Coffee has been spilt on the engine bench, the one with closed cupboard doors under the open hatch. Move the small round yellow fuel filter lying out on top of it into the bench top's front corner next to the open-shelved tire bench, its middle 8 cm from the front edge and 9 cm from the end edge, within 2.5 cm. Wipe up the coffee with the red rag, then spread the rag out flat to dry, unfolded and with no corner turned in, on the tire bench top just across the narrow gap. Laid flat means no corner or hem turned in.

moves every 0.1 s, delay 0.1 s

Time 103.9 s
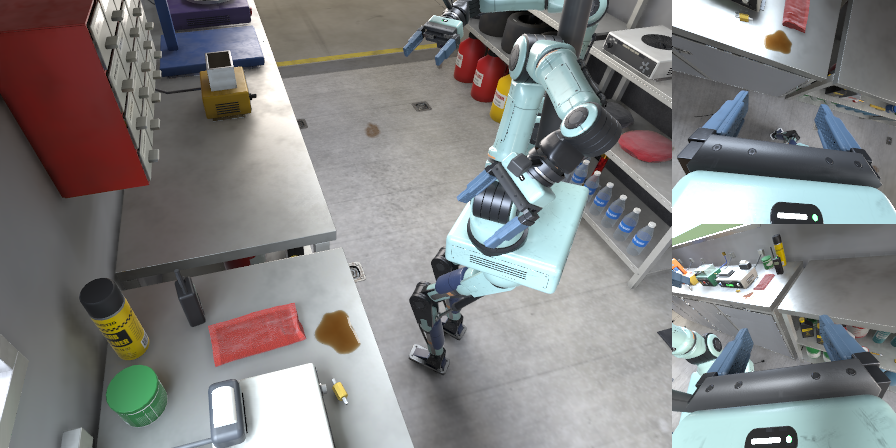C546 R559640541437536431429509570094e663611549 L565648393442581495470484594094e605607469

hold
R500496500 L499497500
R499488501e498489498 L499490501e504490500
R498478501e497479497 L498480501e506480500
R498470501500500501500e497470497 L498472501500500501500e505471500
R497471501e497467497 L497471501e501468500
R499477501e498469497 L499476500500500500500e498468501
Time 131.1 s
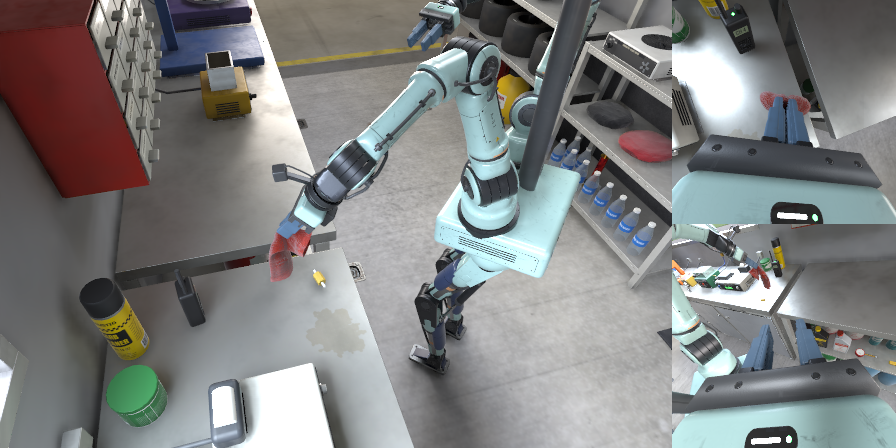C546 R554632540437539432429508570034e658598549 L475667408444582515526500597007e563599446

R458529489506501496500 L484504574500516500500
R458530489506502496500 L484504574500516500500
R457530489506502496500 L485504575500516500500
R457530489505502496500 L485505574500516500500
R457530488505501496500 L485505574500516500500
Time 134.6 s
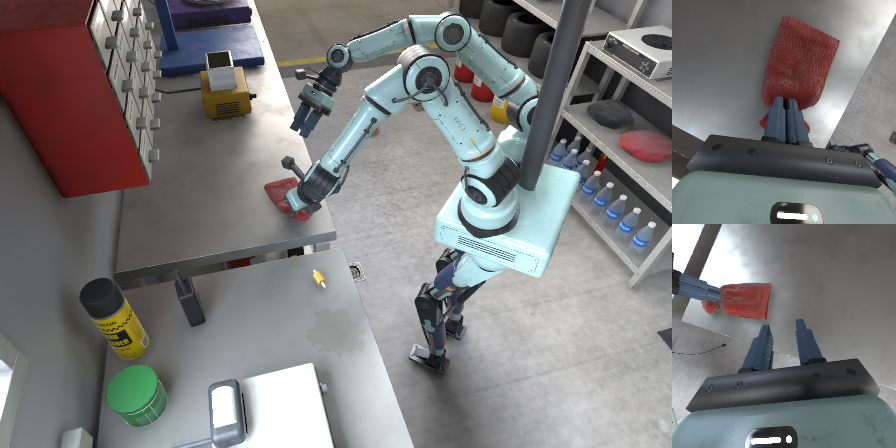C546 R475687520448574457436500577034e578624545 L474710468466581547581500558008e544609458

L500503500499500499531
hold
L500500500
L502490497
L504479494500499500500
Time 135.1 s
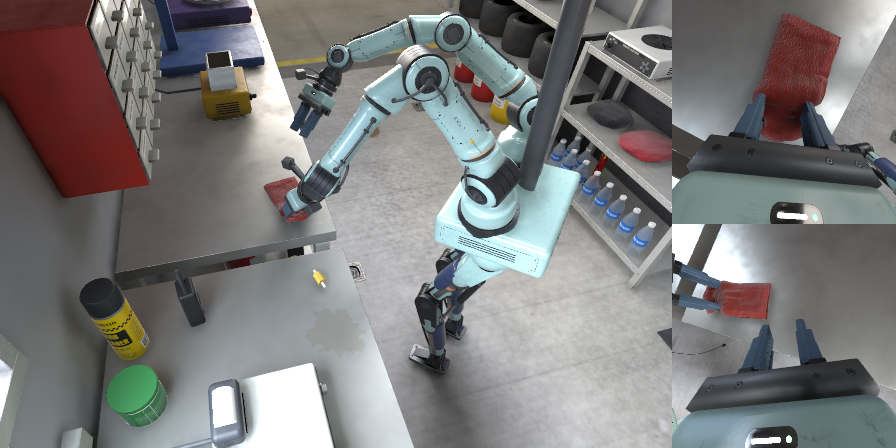C546 R475687520448574457436500577034e578624545 L475710468466582546581501558051e545609458

L508470492500493501500
L512467492501487501482e539476477
L515473494501482502500e542477472
L515481496501479502500
L514489497501477502500e534486473
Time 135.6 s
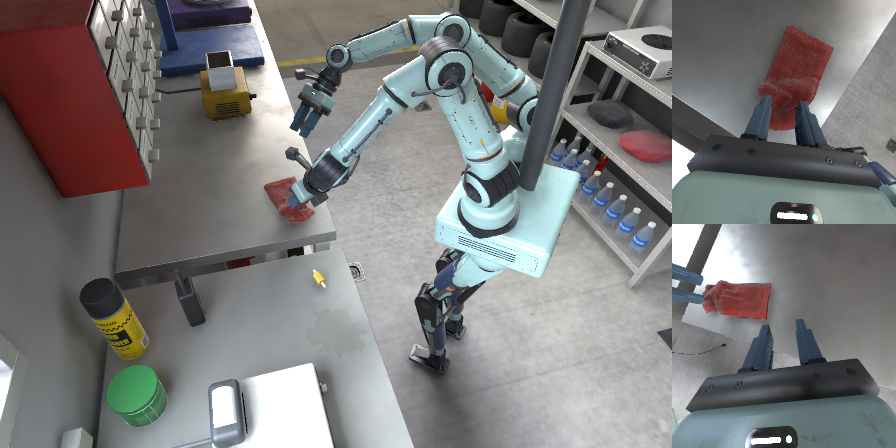C546 R475687520448574457436500577034e578625545 L478700465460581543575501567034e555602451

L513494498501477501500e528489485
L513496499501477501500e524491500
L513496500501477501500e523491511
L514495499501477502500e523491517
L515494498501476502500e523491524
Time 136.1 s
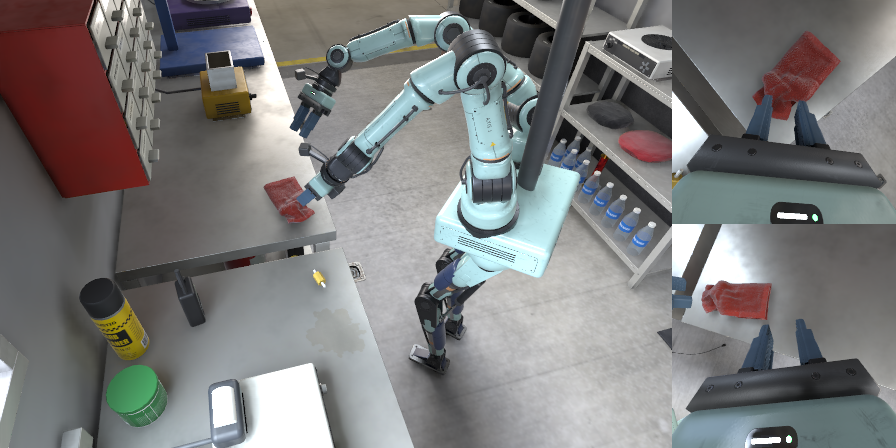C546 R475687520448574457436500577034e578624545 L483697464448580529551502586034e567597446

L515494498501476502500e523493537
L515495498501476502500e523495549
L515496498501476502500
L515496497501476502500
L515496497501476502500
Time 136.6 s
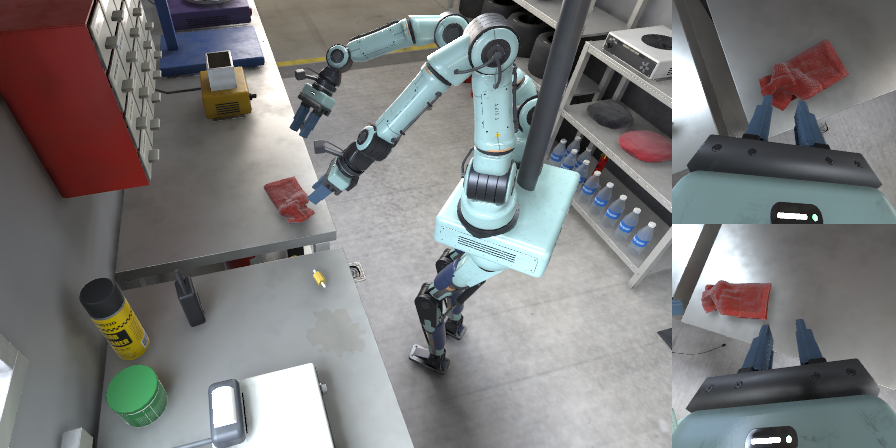C546 R475687520448574457436500577034e578624545 L489695464439578512521501598034e576594460

L514496498501476502500
L513496499500479502500
L511497499500484502500
L507498499500490501500
hold
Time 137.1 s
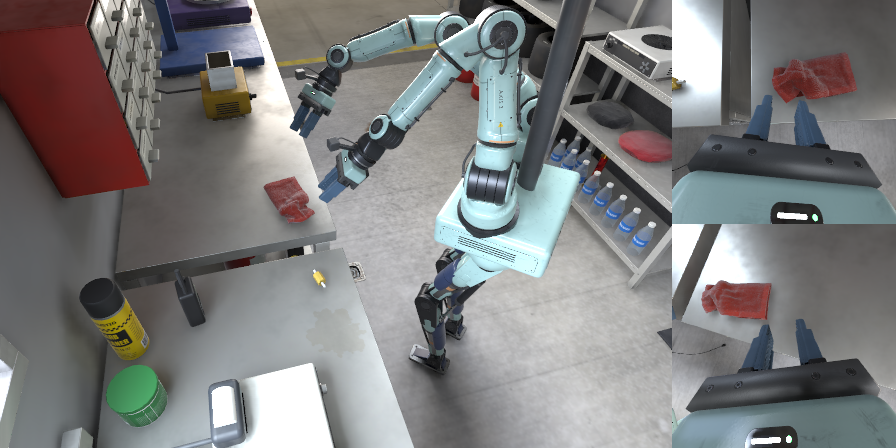C546 R475687520448574457436500577034e578624545 L494693463436576494491500600034e584596476

hold
L500500500500499500500
hold
hold
R497506491501500499506 L495504499500498499507
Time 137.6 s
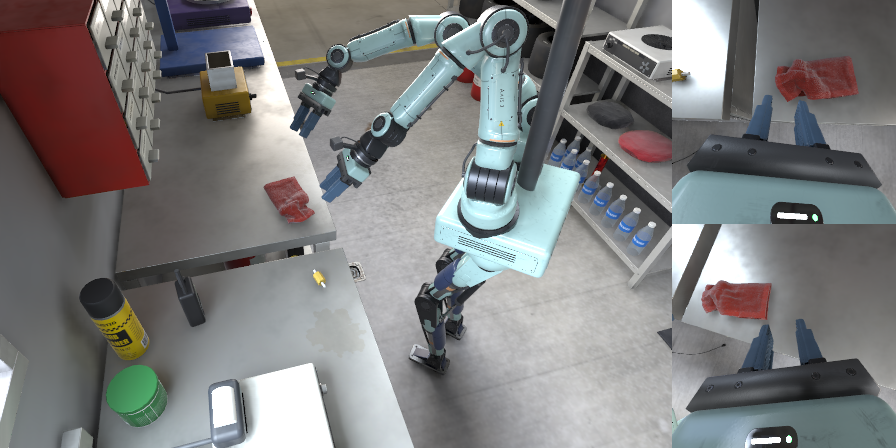C546 R475687520448574457436500577034e578624545 L495693463436576491486500599034e586597478

R494514481502500498500 L489510499501495497500
R489524467504500496500 L480517498501491495500
R486531457505501494500 L473523498502489494500
R484536451505500494500 L471527497502488494500
R484537450505500494500 L474529497502490495500
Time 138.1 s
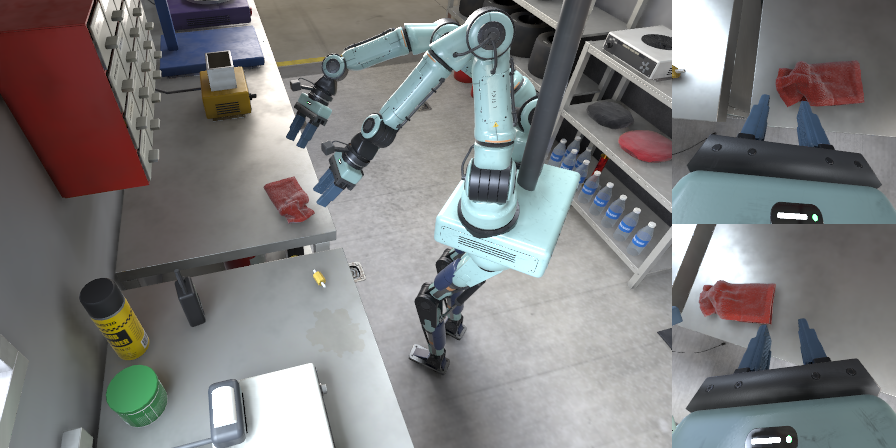C546 R471694510452578460436500577040e571631535 L489698462441579486477500597041e573598477

R487536460504500496500 L482527498501493496500
R490533472503500497500 L489524499
R493529485 L494520499
R496524492501500500488 L496517500500499500488
R499516494 L497512502
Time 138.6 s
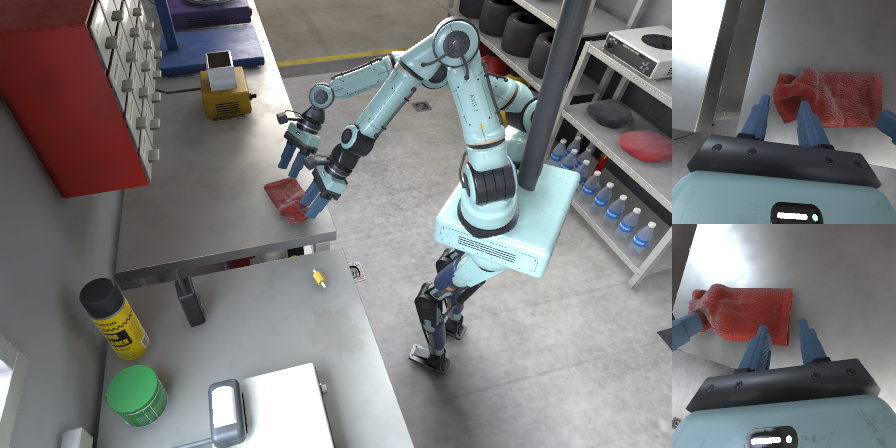C546 R467707498456582463436500577040e565642525 L483708461445582482470501595041e563604482

R503509494500500500485 L497506506501500500478
R506503492 L497502509
R507501491 L496500510
R506500493 L497500508
L498500505
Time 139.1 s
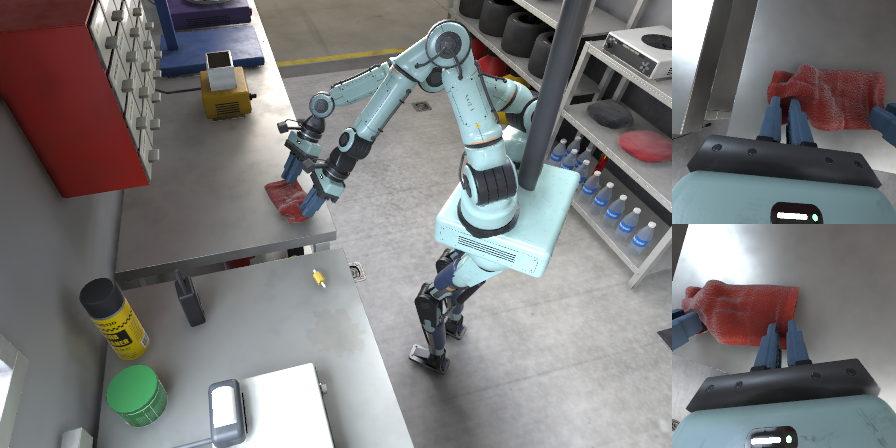C546 R468710495456582464436500577014e565641524 L481710464445582483470500595014e561605483

hold
R501500499500500500493 L500500501500500500487
R500500499500500500493
R500500500500500500495
hold
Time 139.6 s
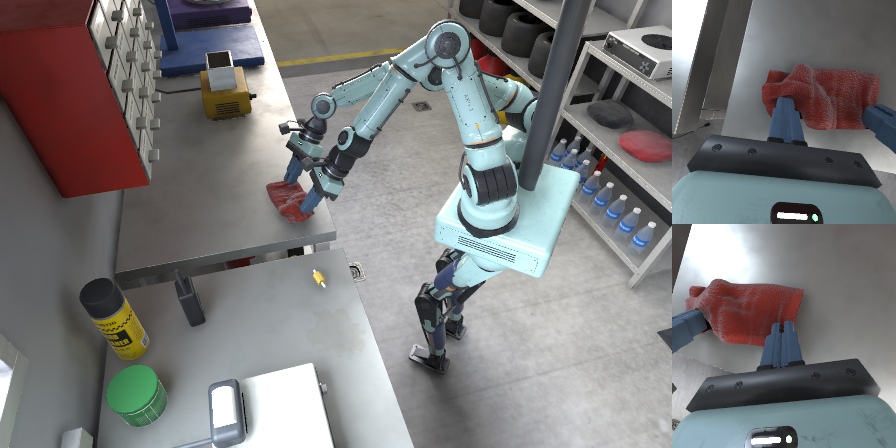C546 R469710494456582464436500577004e566640524 L481710465445582483470500595000e561605483

hold
hold
hold
hold
hold
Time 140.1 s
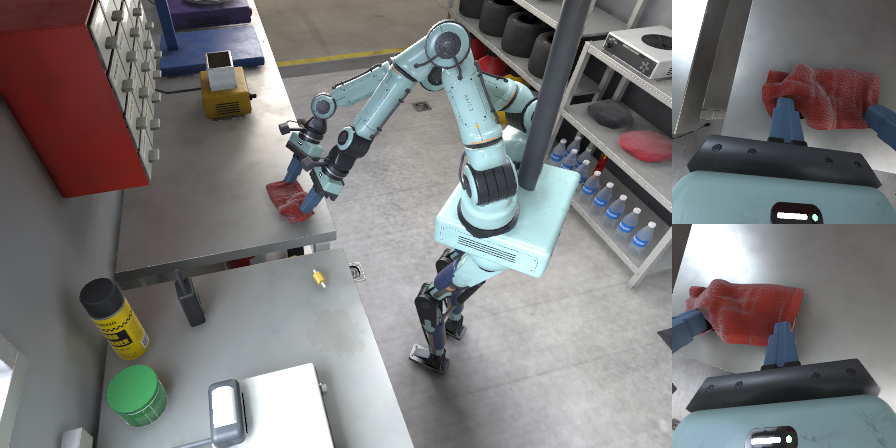C546 R469710494456582464436500577000e566640524 L481710465445582483470500595000e561605484

hold
hold
hold
hold
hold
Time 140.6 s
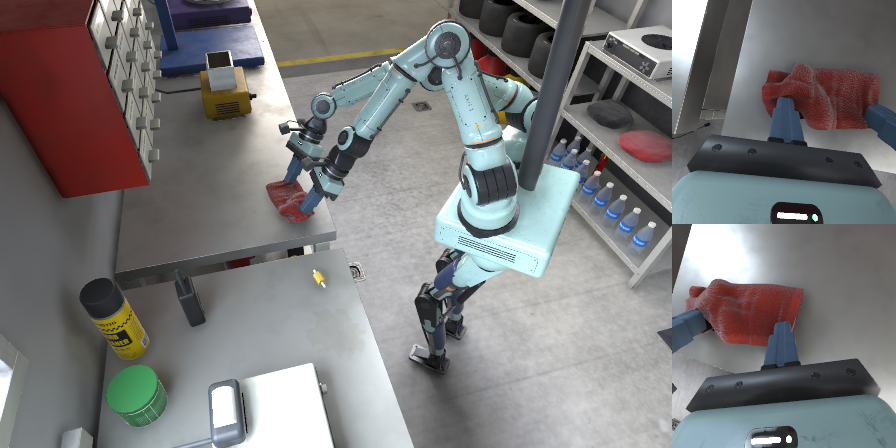C546 R469710494456582464436500577000e566640524 L481710465445582483470500595000e561605484

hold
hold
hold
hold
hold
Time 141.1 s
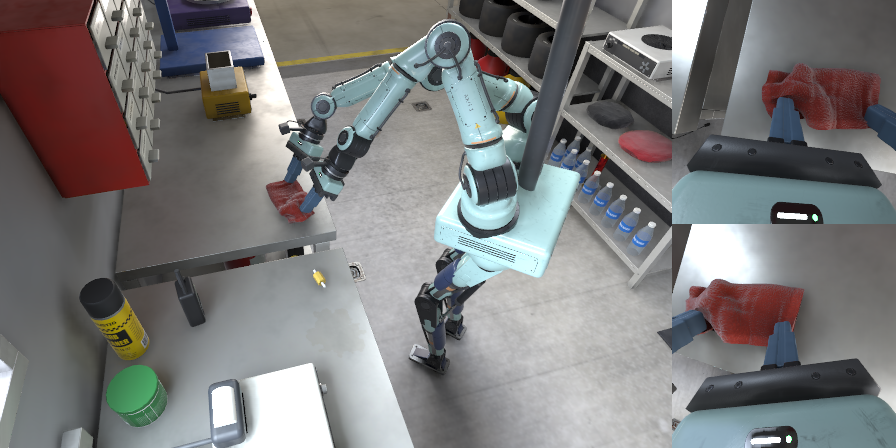C546 R469710494456582464436500577000e566640524 L481710465445582483470500595000e561605484

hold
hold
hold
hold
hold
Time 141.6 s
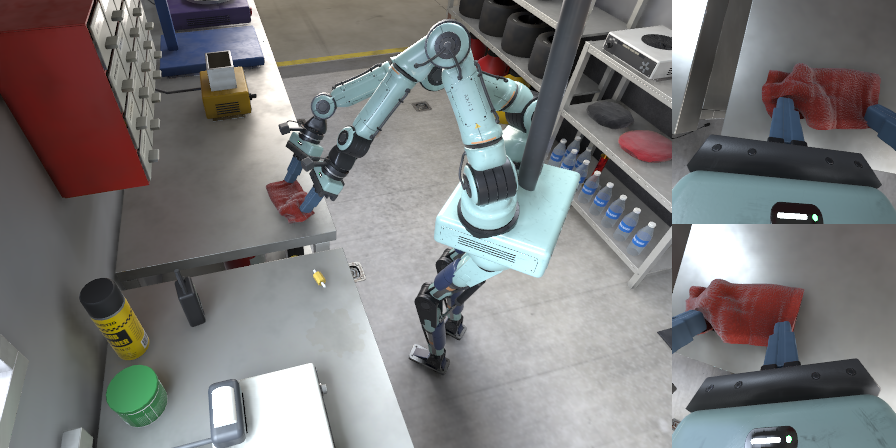C546 R469710494456582464436500577000e566640524 L481710465445582483470500595000e561605484

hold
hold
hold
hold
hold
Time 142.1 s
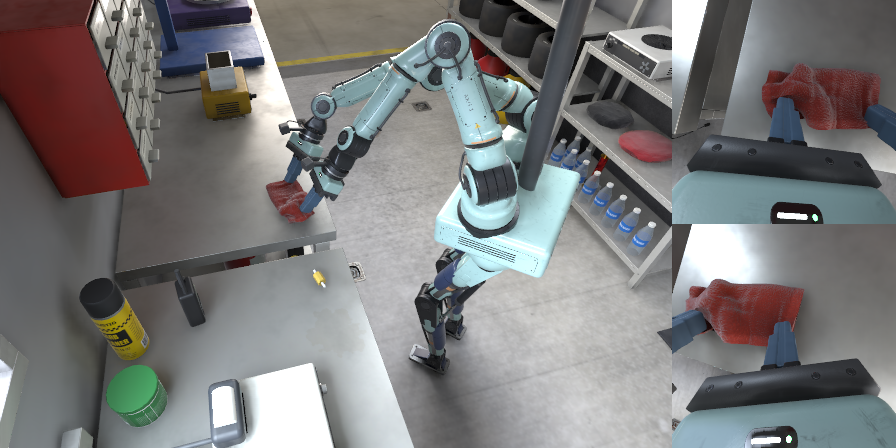C546 R469710494456582464436500577000e566640524 L481710465445582483470500595000e561605484

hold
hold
R502492503500500500512 L504492499500500500512
R503484508500500500540 L508484498500500500540
R503479513 L513480496
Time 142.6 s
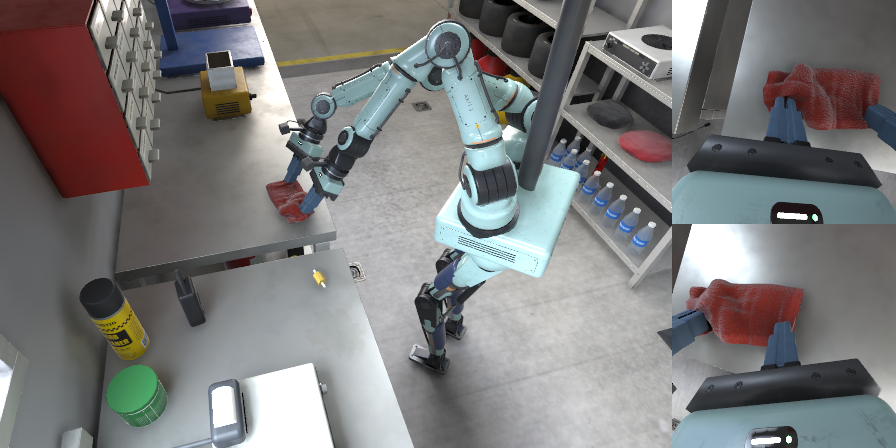C546 R469709495456582463436500577018e566639525 L481709465445582483469500595027e563604482

R503480515 L515481494
R501487513 L511487495
hold
hold
L501499499
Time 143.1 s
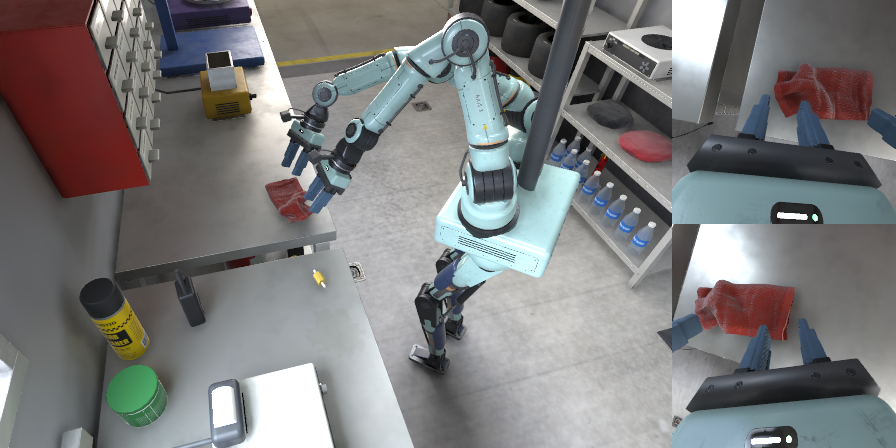C546 R470703499456582464436500577040e568636527 L486704463445582483470500595040e568600476

hold
R500499500
L500500500
hold
R500502497499499500500 L498503501501501500500
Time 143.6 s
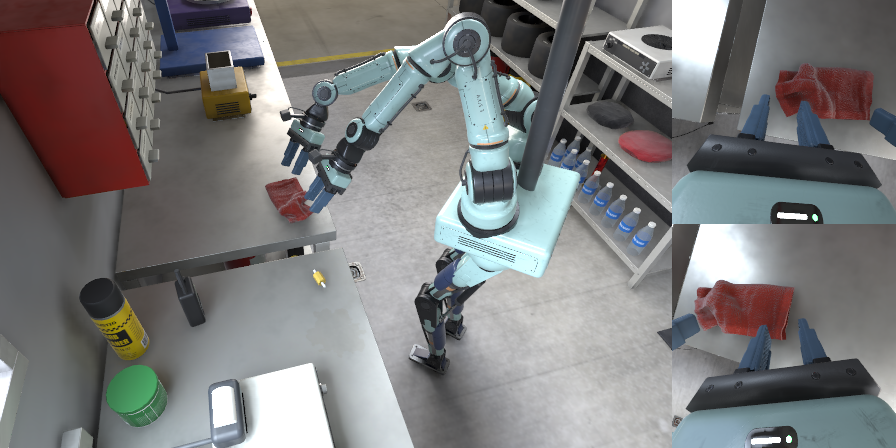C546 R470703499456582464436500577040e568636527 L486703463445582483470500595040e568600476

R499505491498496499500 L496507501504502501500
R498510487498495498500 L494513502505503502500
R497515486498495498500 L493518501505503502500
R497518489498496498500 L494520501504502502500
R497518493 L496519500
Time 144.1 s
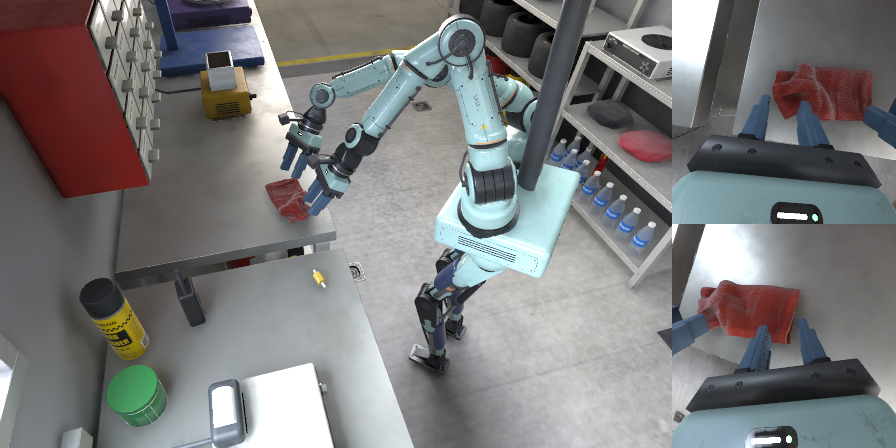C546 R469706496459582460433503574040e565641526 L484707463444582488472495596040e564603482

R499515495499499500491 L497515501502500500491
R501510496 L497509503501500500500
R503504495500500500490 L497504505500500500481
R505501494 L498501507
R506500493500500500490 L498501508500500500490
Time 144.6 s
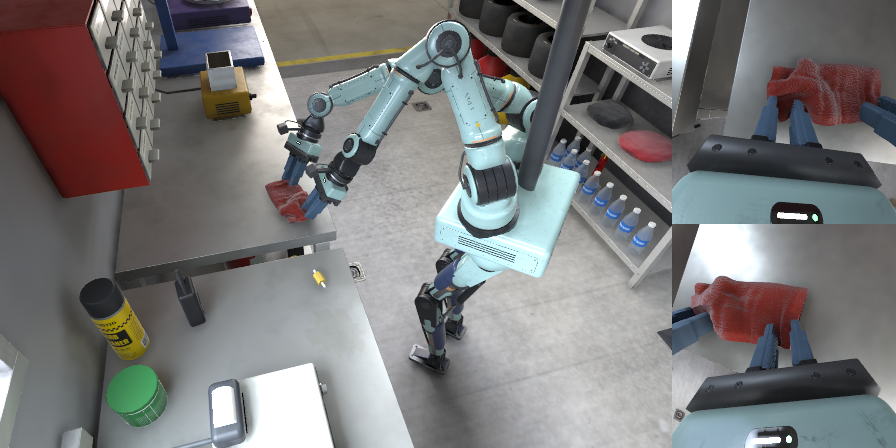C546 R469711494460582458431504573021e564644526 L483712464443582490473493596021e562606486

R507500493500500500490 L497500510500500500490
R506500494500500500497 L497500509500500500497
hold
R502500498500500500503 L499501503500500500503
hold
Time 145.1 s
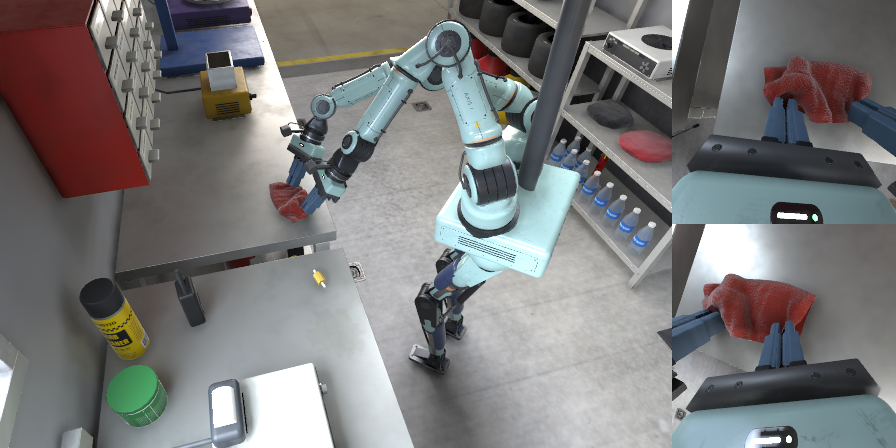C546 R471710491460582458431504573006e565641525 L482712467443582490473493596007e562607487

R500500500500500500495 L500501500500500500495
hold
hold
hold
hold
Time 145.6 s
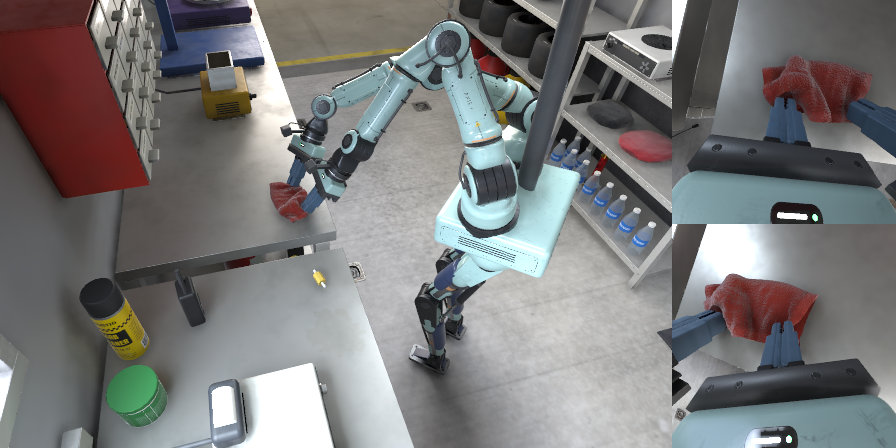C546 R471710491460582458431504573004e566641525 L482712468443581490473493596004e562607487

hold
R493490503499503502500 L492489498499505502500
R486478506497507504500 L483477497498511504500
R477461509495511507500 L470461495497516508500
R472450510494514509500 L463450495496520510500
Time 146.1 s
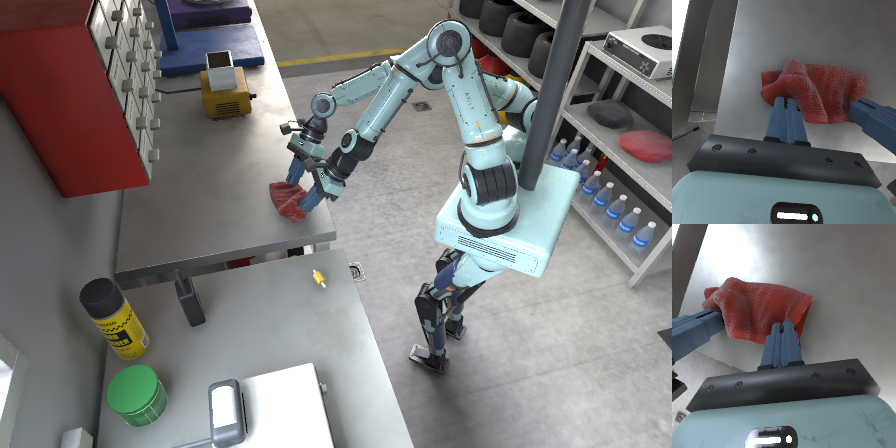C546 R469707492457580459434503575004e566639526 L479708467441580493479493597004e563604483

R469444512494517511500 L457443495496522512500
R470443512494517511500 L456442495497522512500
R475452509495514510500 L463452495498518511500
R482465506496511507500 L472464496499513508500
R487475505497508505500 L480474497500510506490
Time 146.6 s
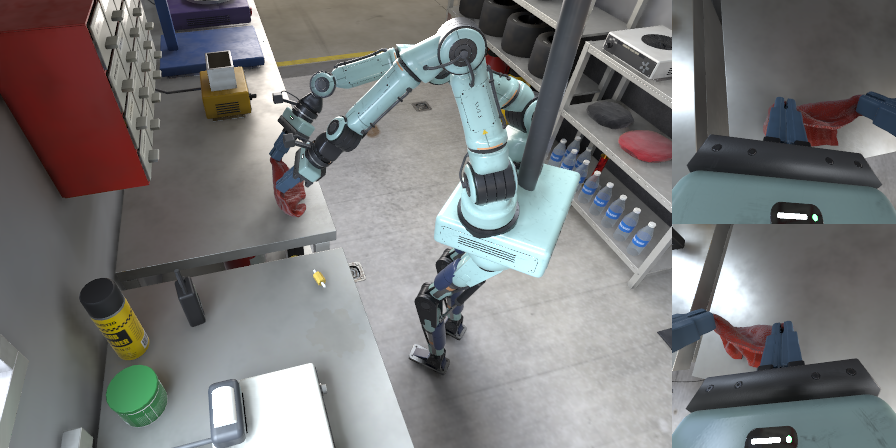C546 R459688496440571463449502586003e568636525 L465689466430571506504496600003e563599464

R489479505498507505500 L483479499500508505500e497500452
R490480503498506505500 L484481499500507505500e496503452
R491482502498506504500 L484482499500507505500e496505456
R492484503499505504500 L485481498500506505500e497505464
R492487503499504503500 L488483498501506504500e498504475
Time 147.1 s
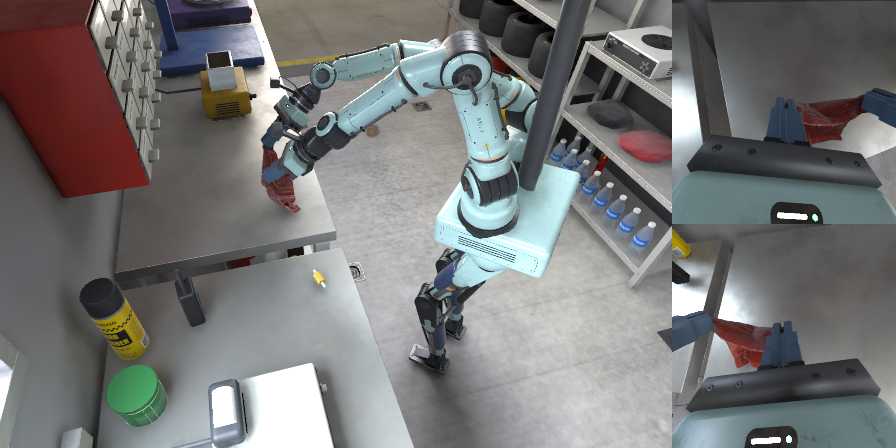C546 R454679498432566467457502590003e569635523 L458681465427566514516497599003e561599446

R493490503499503503500 L490486500501505504500e499503484
R494493502499503503500 L491490501501505503500e498503490
R495494502499503503500 L491492501500504503500e497504492
R495493502499503503500 L492492500500504504500e497503492
R495493502499503503500 L492494501500504504500e497503492
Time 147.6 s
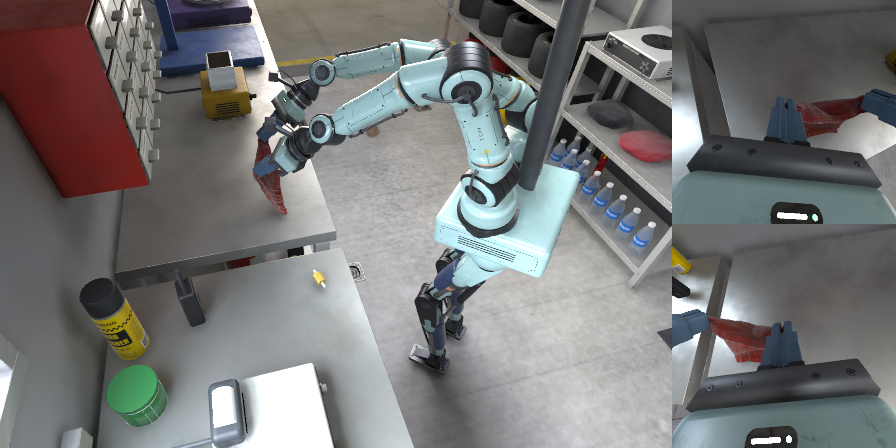C546 R452675499428562469462501592003e569634523 L453676465424563519522497597003e560601439

R494493502499503503500 L492494501e497504491
R494494502499503503500 L492494500501503503500e496504490
R494494502499503503500 L492494500501503503500e496504489
R495493502499502503500 L492494500501504503500e496505488
R495493502499502503500 L492493501500504503500e496505488
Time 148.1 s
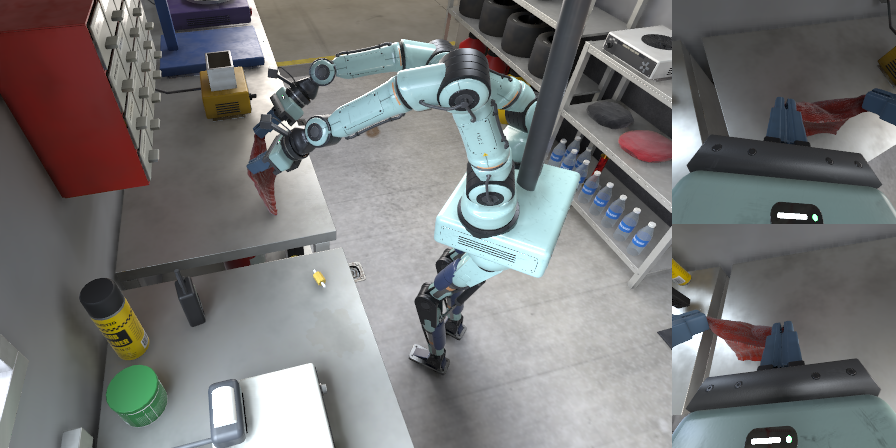C546 R449672500424558472466501594003e568634522 L450673465423559523527497596003e559602435

R491492503498504505500 L487492502501506506500e493509485
R482488504497507510500 L476488504502509511500e485516477
R474486505496509515500 L465485505505512516500e477525470
R469486507495510519500 L457484506507514519500e470533465
R467489508495510521500 L454486506508514521500e466542462
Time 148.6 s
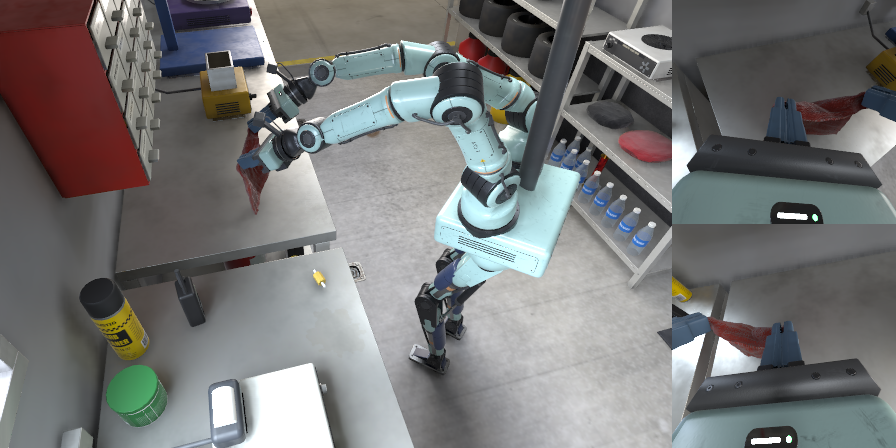C546 R445669501418551475471501596003e568636522 L443670466420551531535499594003e555606429

R466490508495510522500 L454489507509515521500
R469501508496510520500 L458500506509514519500
R473520507497508516500 L464519504508512515500
R484536503499506507500 L478535502504510507500
R501543500501503496500 L498542501497508496500
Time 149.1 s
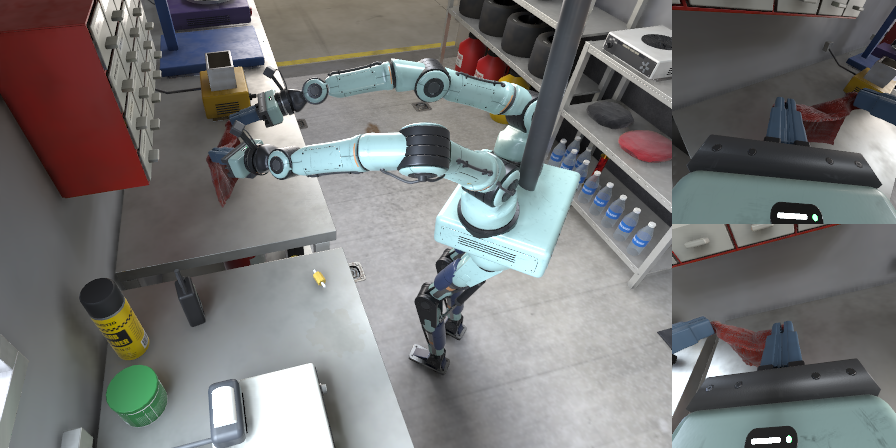C546 R432669504404524485484500599003e562652521 L425669469418524552554500584003e538632412

R516538497502502485500 L516539500491507488500
R528531495503501479500 L528532497487506482500
R533526495504501475500 L534528496485506480500
R536525496504501474500 L537526493484505479500
R539527496504501474500 L540527491484505479500
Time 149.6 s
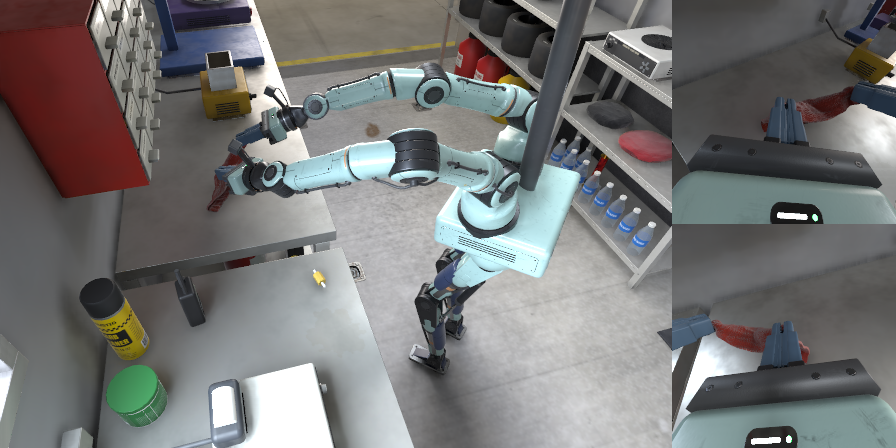C546 R437682502410540487486500599003e564647516 L430682469427540556561501579003e538626418

R544532494504501474500 L545531490484505479500
R548537492504501475500 L549536490484505480500
R551541491504501477500 L552541490484505481500
R552543491504500479500 L552542490486505484500
R550539491503500483500 L551539491488505487500
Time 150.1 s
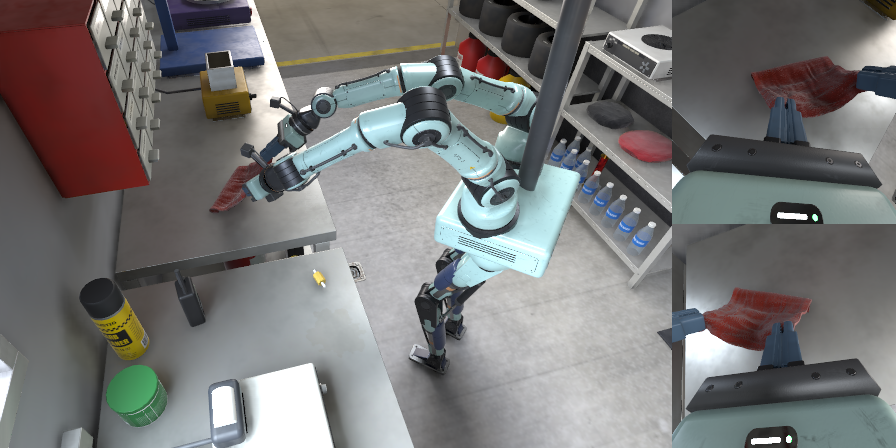C546 R456696499430571490487500599003e570637507 L449696466447571547567501574003e543614430

R548534492502500487500e516482483 L548534492491505490500
R543526492501500491500e517482483 L544527493494505493500
R538520493e517482485 L539521494
R533516494501500497500 L533516494498502497500
R526511496 L526511496
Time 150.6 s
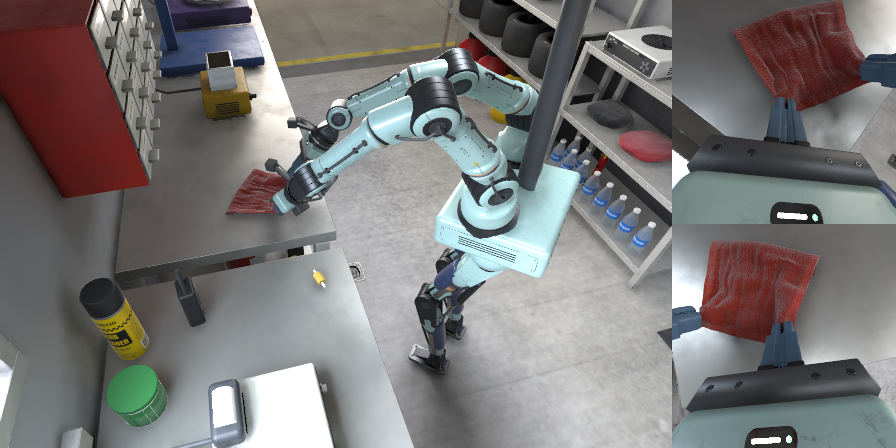C546 R472707496441580492486500599003e575631502 L466707463458581542571500570003e546611430

R517508498 L516507498
R508503499500500499500
hold
L501501500
hold
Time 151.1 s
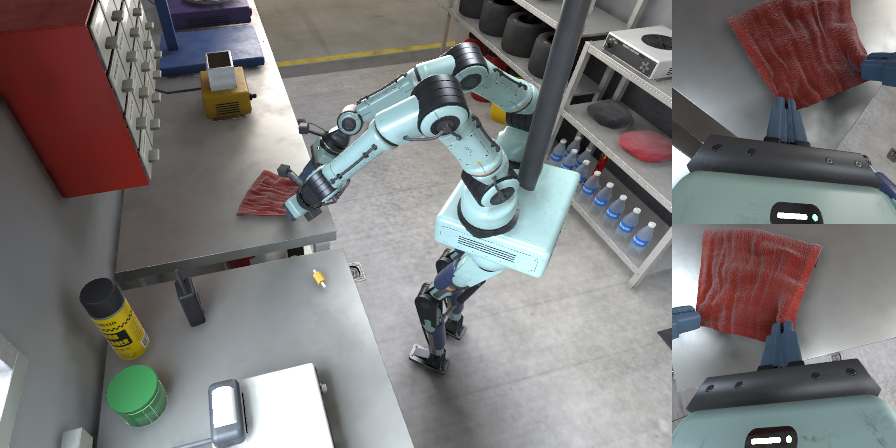C546 R478710495442581492486500599003e578627500 L472710461460582541571500570003e549610429

hold
R493492501500500501500 L493491501
R484481503500500502500 L484481503501500502500
R472468505499501504500 L471467505502500503500
R463458507499501505500 L463457506503500504500
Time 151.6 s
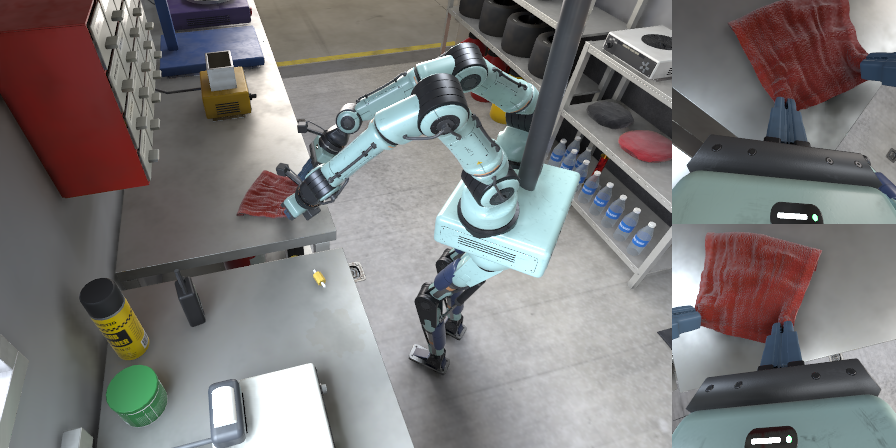C546 R476708495442581492486500599003e578628500 L471708462459581542572500570003e549610429

R458451508499500506500 L457451507504500504500
R455448509499500507500 L455448508505500505500
R455447508498500510500 L454448508508500508500
R455448509498500514500 L455449508510500510500
R458453508497500519500 L457453506513501513500
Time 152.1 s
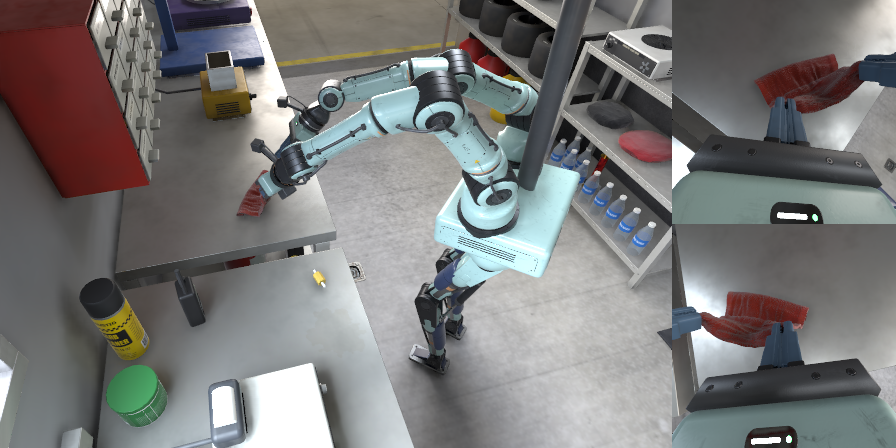C546 R459688498434575491486500599003e571635505 L453688465454575547571500570003e546611432

R462458507497500522500 L461457505515501516500
R466463506496500523500 L465463505517501517500
R468466506496500524500 L467466504517500518500
R469468506496500524500 L468468504517500518500e490517482
R470470507496500525500 L469469504517500518500e488520481
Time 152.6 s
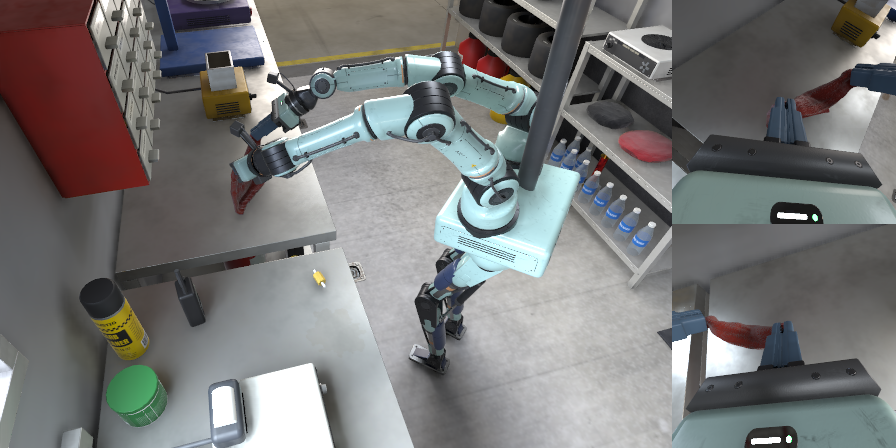C546 R445673501416553488486500599003e569637511 L439673468441553561572500569003e542616427

R468473507497501524500 L467473503517500517500
R467477508497501523500 L466478503517500517500
R469485508497501520500 L468485503515499514500
R474492508497501515500 L473492502512499511500
R483496506498500510500 L482496501
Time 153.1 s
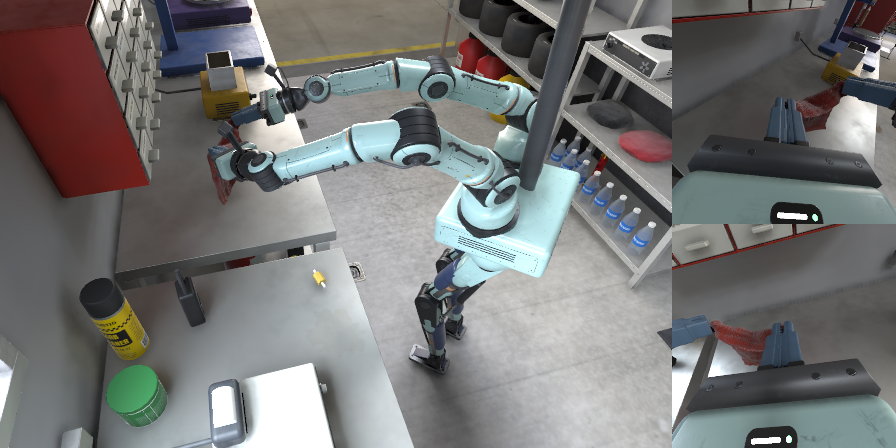C546 R433664504404525487486500599003e563648518 L426664469433525569572500570003e535626422

hold
hold
hold
hold
R499500500
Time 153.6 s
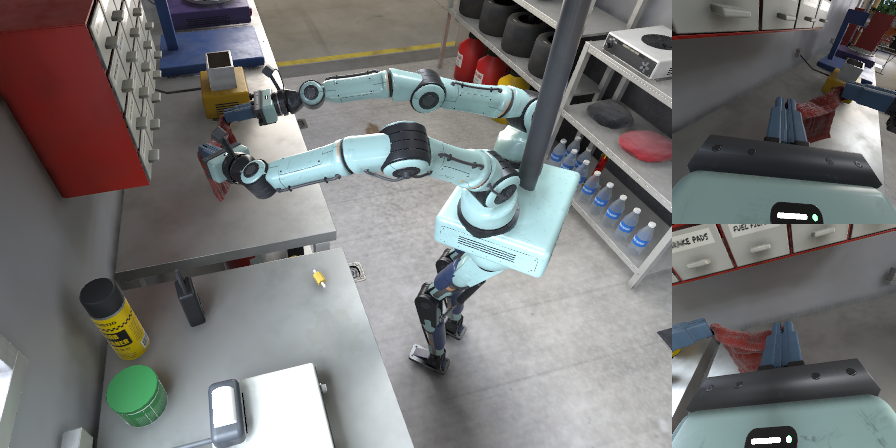C546 R430663505403518486486500599003e561653519 L423663470431519570571500570003e534628421

hold
hold
hold
hold
hold
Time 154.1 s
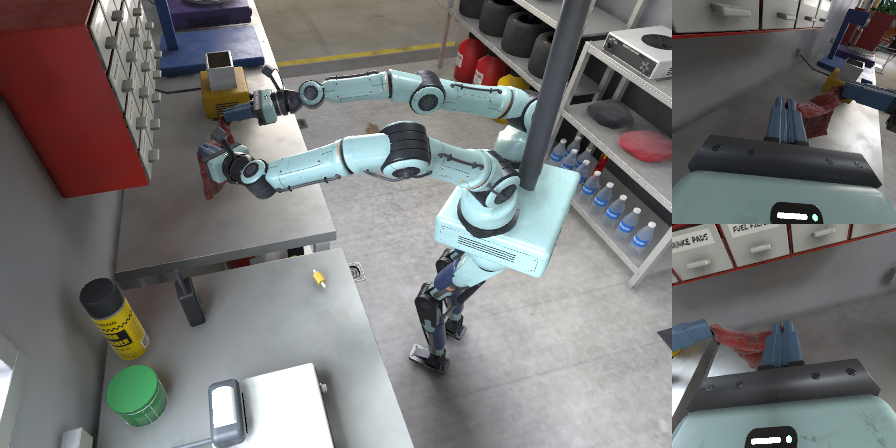C546 R429663505403518486486500599003e561654519 L423663470431519570571500570003e534628421

hold
hold
hold
hold
hold
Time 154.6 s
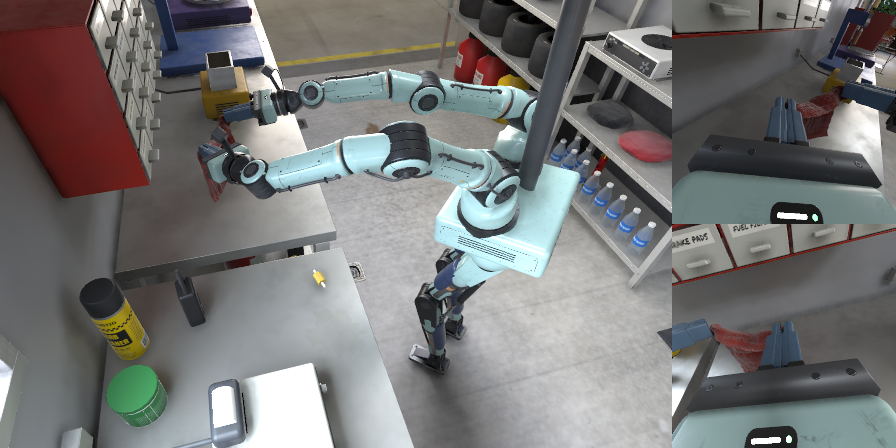C546 R429663505403518486486500599003e561654519 L423663470431519570571500570003e534628421

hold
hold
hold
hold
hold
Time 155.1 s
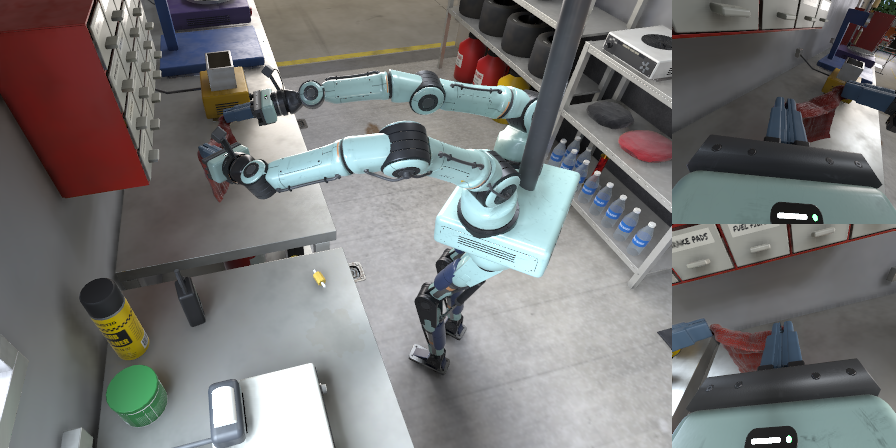C546 R429663505403518486486500599003e561654519 L423663470431519570571500570003e534628421

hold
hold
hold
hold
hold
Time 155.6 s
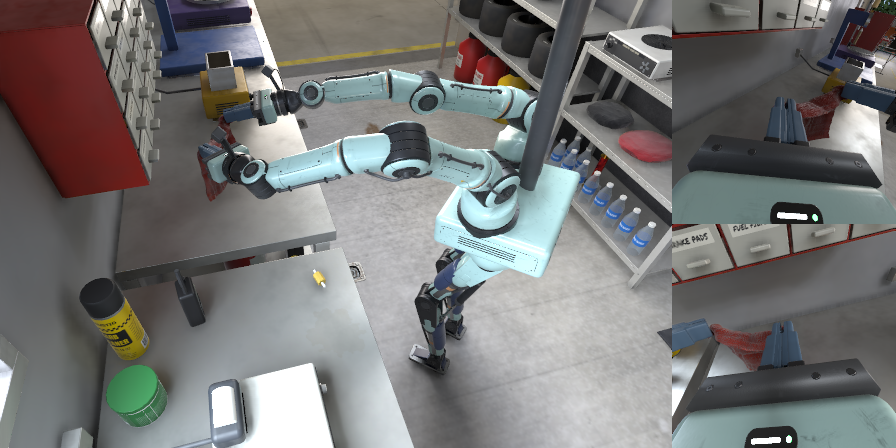C546 R429663505403518486486500599003e561654519 L423663470431519570571500570003e534628421

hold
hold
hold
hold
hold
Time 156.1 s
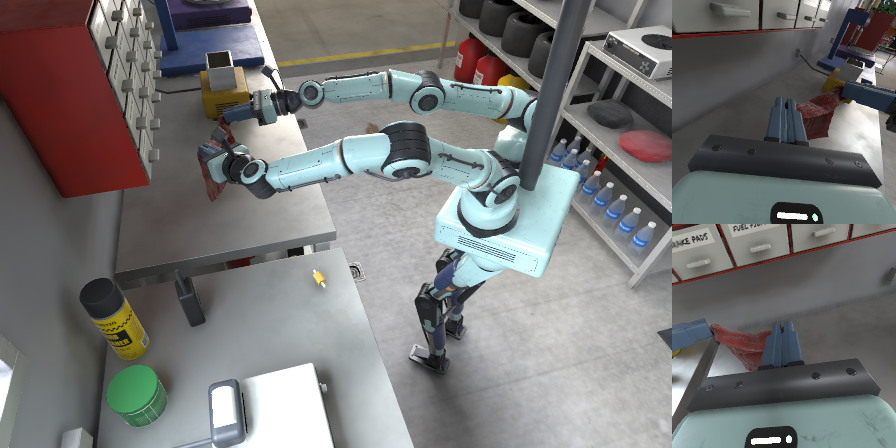C546 R429663505403518486486500599003e561654519 L423663470431519570571500570003e534628421

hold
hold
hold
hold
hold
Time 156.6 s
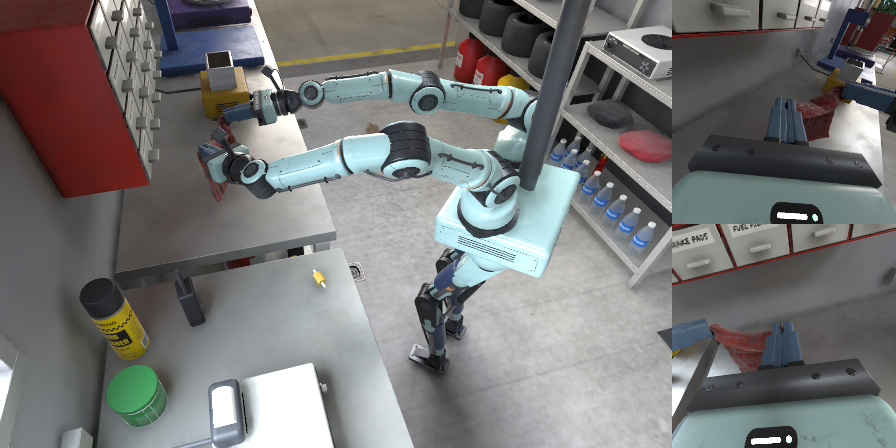C546 R429663505403518486486500599003e561654519 L423663470431519570571500570003e534628421

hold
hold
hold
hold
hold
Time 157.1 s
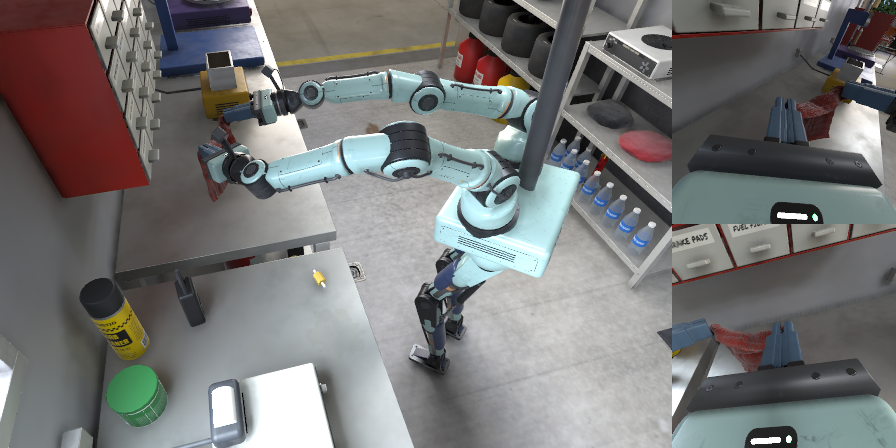C546 R429663505403518486486500599003e561654519 L423663470431519570571500570003e534628421

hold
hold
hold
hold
R500500501 L499500502
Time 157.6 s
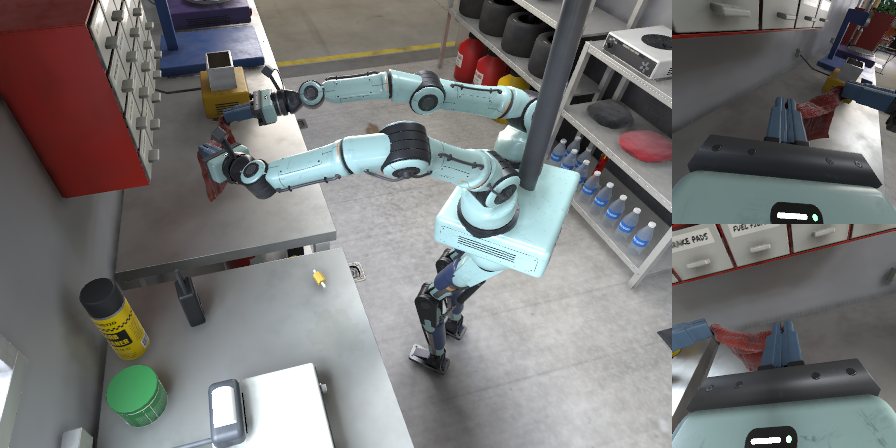C546 R429663505403518486486500599003e561654519 L423663470431519570571500570003e534628421

R500502508500501500500 L495502510500502500500
R499504517500502500500 L488504520500503500500
R498507529500504500500 L480507534500505500500
R497510538500505500500 L473510544500506500500
R497515538500504499500 L473516545500507500500
